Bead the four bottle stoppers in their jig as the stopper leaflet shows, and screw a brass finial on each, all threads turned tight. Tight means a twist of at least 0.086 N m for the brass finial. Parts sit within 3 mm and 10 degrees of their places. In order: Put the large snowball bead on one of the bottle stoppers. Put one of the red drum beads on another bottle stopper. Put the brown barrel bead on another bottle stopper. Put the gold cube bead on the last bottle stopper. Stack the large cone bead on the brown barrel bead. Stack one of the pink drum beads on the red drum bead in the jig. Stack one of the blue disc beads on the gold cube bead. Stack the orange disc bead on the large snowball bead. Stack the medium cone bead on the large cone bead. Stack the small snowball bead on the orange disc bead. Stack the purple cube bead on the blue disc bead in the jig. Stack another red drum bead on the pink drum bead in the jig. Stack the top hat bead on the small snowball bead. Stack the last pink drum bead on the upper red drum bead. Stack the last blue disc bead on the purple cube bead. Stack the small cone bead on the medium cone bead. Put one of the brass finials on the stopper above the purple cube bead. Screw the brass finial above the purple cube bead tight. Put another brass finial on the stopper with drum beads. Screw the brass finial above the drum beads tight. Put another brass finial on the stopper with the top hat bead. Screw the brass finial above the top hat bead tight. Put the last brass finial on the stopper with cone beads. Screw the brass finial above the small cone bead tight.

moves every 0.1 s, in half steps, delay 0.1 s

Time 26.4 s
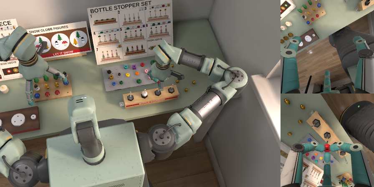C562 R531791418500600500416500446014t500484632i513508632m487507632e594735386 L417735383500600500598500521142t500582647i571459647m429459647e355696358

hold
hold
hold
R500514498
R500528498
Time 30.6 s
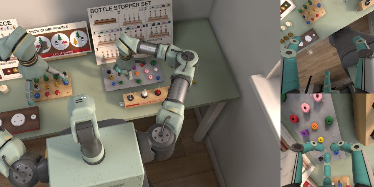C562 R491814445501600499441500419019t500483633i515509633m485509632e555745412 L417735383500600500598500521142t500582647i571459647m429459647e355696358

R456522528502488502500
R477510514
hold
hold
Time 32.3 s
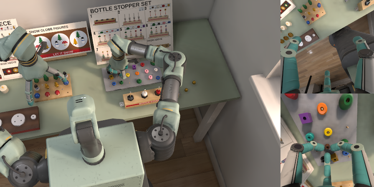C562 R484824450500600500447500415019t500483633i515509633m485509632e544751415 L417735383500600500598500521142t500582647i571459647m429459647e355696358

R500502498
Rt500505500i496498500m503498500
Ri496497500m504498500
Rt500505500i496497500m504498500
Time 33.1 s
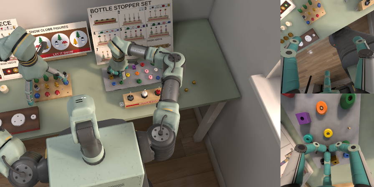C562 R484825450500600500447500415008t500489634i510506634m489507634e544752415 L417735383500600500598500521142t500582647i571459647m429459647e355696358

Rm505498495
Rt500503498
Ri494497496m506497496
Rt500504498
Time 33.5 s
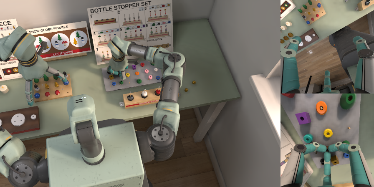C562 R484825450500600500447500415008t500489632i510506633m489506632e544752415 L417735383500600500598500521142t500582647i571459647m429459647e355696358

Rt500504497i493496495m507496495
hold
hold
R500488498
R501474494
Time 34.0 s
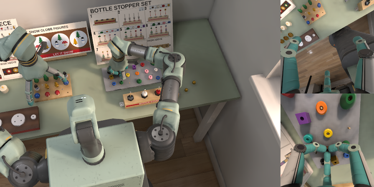C562 R484825450500600500447500415008t500489632i510506633m489506632e544753415 L417735383500600500598500521142t500582647i571459647m429459647e355696358

R506446481
R513422463500502500500
R521416444500506498500
R524422432500514500500
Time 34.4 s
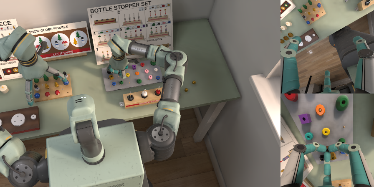C562 R484819448500600500447500415008t500489632i510506633m489506632e546749415 L417735383500600500598500521142t500582647i571459647m429459647e355696358

R528438427500526500500
R528448425498536500500
R529450417498540500500
R532446407498540500500
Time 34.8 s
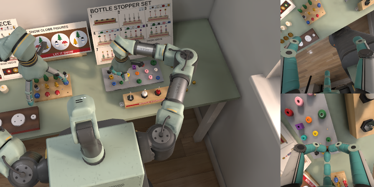C562 R489807436500600501435500424008t500489632i510506633m489506632e557743412 L417735383500600500598500521142t500582647i571459647m429459647e355696358

R537442394498540500500
R540438386498538498500
R537442394498536498500e542476480
R532450411500530498500
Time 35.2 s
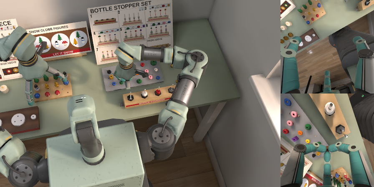C562 R494800422500600500421500438008t500489632i510506633m489506632e564741409 L417735383500600500598500521142t500582647i571459647m429459647e355696358

R521468442500520500500
hold
hold
hold
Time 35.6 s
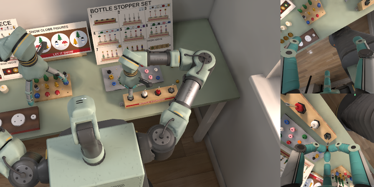C562 R499793410500600501414500450008t500489632i510506633m489506632e568738407 L417735383500600500598500521142t500582647i571459647m429459647e355697358

R500498496
hold
hold
hold
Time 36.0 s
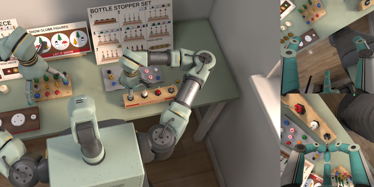C562 R499793410500600500414500450008t500489632i510506633m489506632e568738407 L417735383500600500598500521142t500582647i571459647m429459647e355697358

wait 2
R500508500
R502516500
R502522500
R502520500
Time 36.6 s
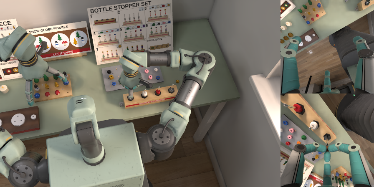C562 R499795410500600500414500450008t500489632i510506633m489506632e568739407 L417735383500600500598500521142t500582647i571459647m429459647e355697358

R500516498
R500514498
R500526498
R500542498
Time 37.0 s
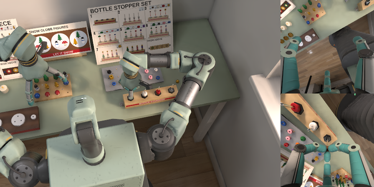C562 R499798410500600500414500450008t500489632i510506633m489506632e569741407 L417735383500600500598500521142t500582647i571459647m429459647e355697358

R500560498
R500568498
R500560496t500504498i492496494m508497495
R500544498500500500500t500503499i494497496m506497496
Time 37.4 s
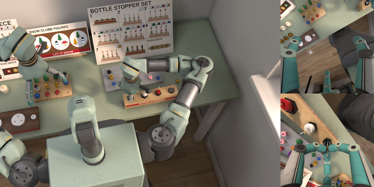C562 R499808411500600500414500450008t500489632i510506633m489506632e569746406 L417735383500600500598500521142t500582647i571459647m429459647e355697358

R500526498t500501500i498499499m502499499
Rt500499500i501500500m499500500
Rt500498499i502501500m498501500
Rt500496500i503502500m497502500
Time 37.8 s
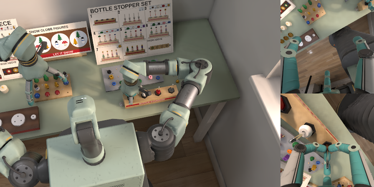C562 R499812410500600500414500450008t500488632i511506633m488506632e568750406 L417735383500600500598500521142t500582647i571459647m429459647e355697358

Ri503502500m497502500
Rt500497500m499501500
hold
Rt500499500i501501500
hold
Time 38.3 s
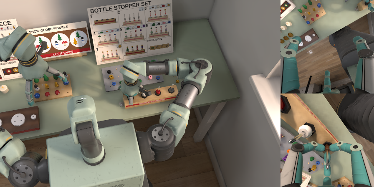C562 R499813410500600500414500450016t500484632i514508633m486508632e568750406 L417735383500600500598500521142t500582647i571459647m429459647e355697358

hold
R500476498t500494500i505503500m495503500
R500454498
R500428498
R498418500
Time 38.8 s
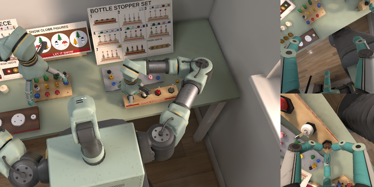C562 R499809410500600500414500450026t500478632i518510633m482510632e568749406 L417735383500600500598500521142t500582647i571459647m429459647e355697358

R484426521
R466446545
R448486569
R435522586
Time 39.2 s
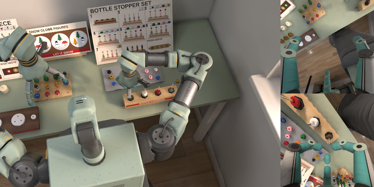C562 R496798415500600500414500450028t500478632i519511633m481511632e567742408 L417735383500600500598500521142t500582647i571459647m429459647e355697358

R430552592500502500500
R428566597
R430570594
R432568594
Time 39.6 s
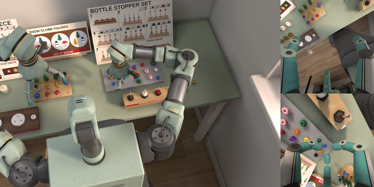C562 R484806430500600499413500450028t500478632i519511633m481511632e554744413 L417735383500600500598500521142t500582647i571459647m429459647e355697358

R441562581502502500500
R452550566
R470532543
R484516521
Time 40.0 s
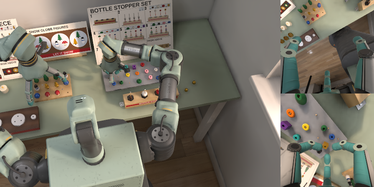C562 R475816443501600499413500451028t500478632i519511633m481511632e540750416 L417735383500600500598500521142t500582647i571459647m429459647e355697358

hold
hold
hold
hold
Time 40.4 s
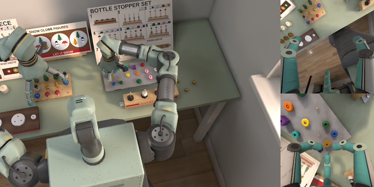C562 R473817444501600500413500451028t500478632i519511633m481511632e537751416 L417735383500600500598500521142t500582647i571459647m429459647e355697358

R500512500
R500528500500498502500
R500538500
R502538498
R502524498
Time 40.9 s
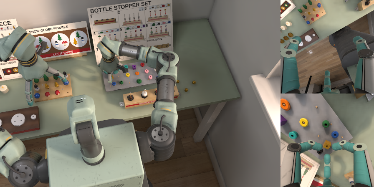C562 R473821445500600499413500451028t500478632i519511633m481511632e537753416 L417735383500600500598500521142t500582647i571459647m429459647e355697358

hold
hold
Rt500505500i496498500m503498500
Rm504498500
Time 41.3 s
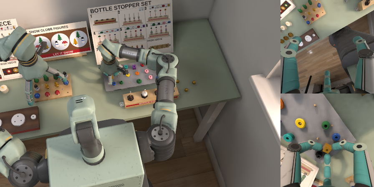C562 R473824445500600500413499450028t500478632i519511633m481511632e537755415 L417735383500600500598500521142t500582647i571459647m429459647e355697358

Rt500505500i495498500m504498500
Rt500504500i495497500m504498500
Rt500501500i499500500m500500501
Rt500500499i497498498m503498498
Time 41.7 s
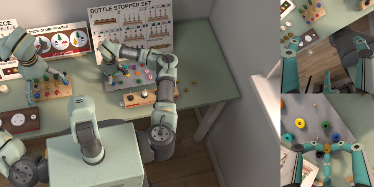C562 R473824445500600500413499450019t500483632i515509633m484509633e537755415 L417735383500600500598500521142t500582647i571459647m429459647e355697358

Rt500502498i495497496m506497496
Rt500504497i492496494m508496494
Rm507497495
Ri493497496m506497496
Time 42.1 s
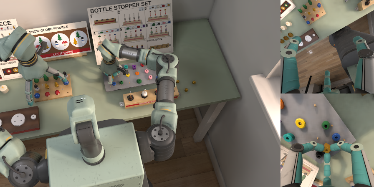C562 R473824445500600500413499450017t500483632i515508632m485508632e537755415 L417735383500600500598500521142t500582647i571459647m429459647e355697358

hold
hold
R500488498
R504474498
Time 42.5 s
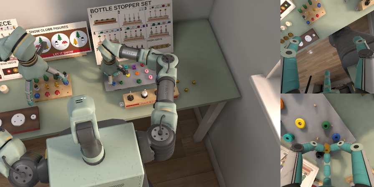C562 R473824445500600500413500450017t500484631i515508632m485508632e537755415 L417735383500600500598500521142t500582647i571459647m429459647e355697358

R519448492
R543426484
R574420474502504500500
R601424465500508500500
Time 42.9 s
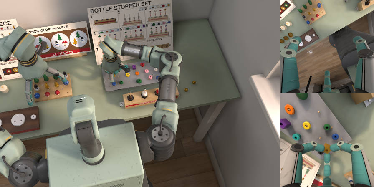C562 R477816444500600500413500450017t500484631i515508632m485508632e540752416 L417735383500600500598500521142t500582647i571459647m429459647e355697358

R621438457500512498500
R629446455498516498500
R633452454500516498500
R633454454500514500500
